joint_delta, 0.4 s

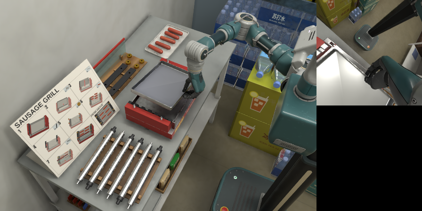R joints 89 37 -80 109 -80 91 71, 477 -39 167, 53 15 -84, -85 7 -52, 1, tips 16 40 124, 20 55 125, 4 55 124, -12 51 121, -28 53 109. Torso joints 622. Base. Camera 229 809 1196, 25 -56 -79, -91 -42 1

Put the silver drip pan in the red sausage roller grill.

R491509501505491489482499t501527486i499485493m501493497r500498499l500500500 B500500500
